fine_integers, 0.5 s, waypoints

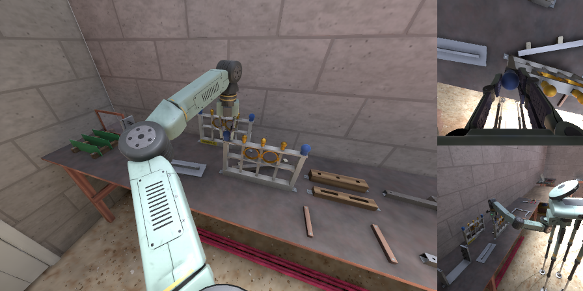R 798 11 240, 0 0 -100, 1 -100 0, 30. Base. Head 4 35. Camera 243 6 559, 82 6 -57, 7 -100 0
79839,1129,24038,-31405,-221,13,3019,0,0,0,719,6024

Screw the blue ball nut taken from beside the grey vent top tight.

79968,1074,23926,-26990,16049,26,47,3,-10,-2,712,6028
